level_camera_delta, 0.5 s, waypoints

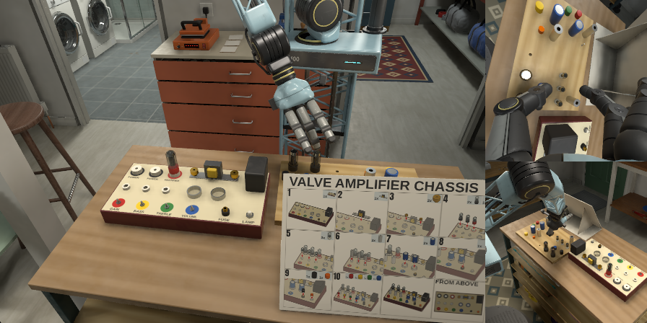R 168 526 772, 39 83 -39, -1 -42 -91, 51, tips 0 -38 176, 30 124 157, 0 36 178, -30 124 157. Base. Camera 708, -3 61 79, 100 5 0

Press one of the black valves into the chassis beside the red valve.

R531483556522451546501t500500500i500500500m500500500r500499500 B500500500
